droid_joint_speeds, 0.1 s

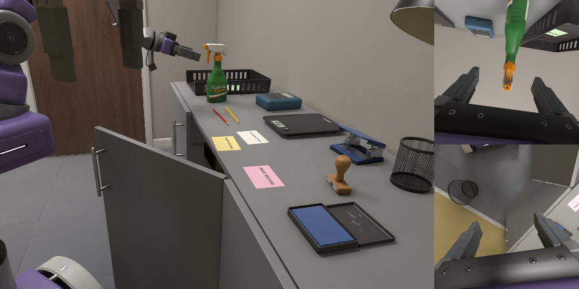R joints -34 45 -2 64 -15 82 35, 492 54 1082, 0 0 -100, 0 100 0, 94. L joints 87 23 -10 104 124 54 -150, 127 778 991, 59 75 -31, -78 63 5, 94. Torso joints 198. Camera 810 -214 1148, -46 80 -39, 86 51 3

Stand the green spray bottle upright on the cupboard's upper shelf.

[0.00, -0.01, 0.00, 0.00, 0.00, 0.01, 0.00, 0.00, 0.25, 0.19, 0.45, -0.10, 0.47, 0.09, -0.32, 0.00, -0.004]
